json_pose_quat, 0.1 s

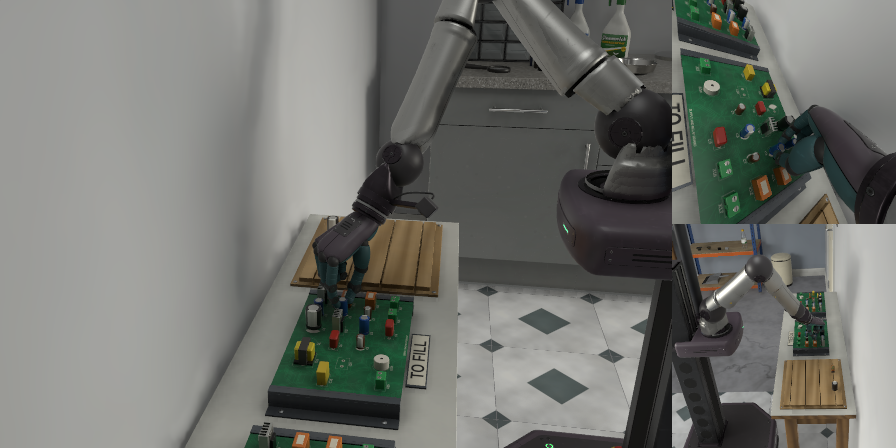R 500 162 44, 4 3 -100, 70 71 5, 3, tips 16 34 124, 16 59 126, 6 45 63, -10 43 56, -22 42 51. Base. Camera 347 1111 586, 15 -91 -39, -99 -17 -1
{"arm": {"position": [0.500, 0.162, 0.044], "rotation": [0.015, 0.382, 0.924, 0.020], "gripper": 0.003, "thumb": [0.016, 0.034, 0.124], "index": [0.016, 0.059, 0.126], "middle": [0.006, 0.045, 0.063], "ring": [-0.010, 0.043, 0.056], "little": [-0.022, 0.042, 0.051]}, "base": [0.000, 0.000, 0.000]}

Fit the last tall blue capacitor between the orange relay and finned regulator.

{"arm": {"position": [0.500, 0.163, 0.043], "gripper": 0.000, "thumb": [0.018, 0.049, 0.119], "index": [0.019, 0.042, 0.120]}}
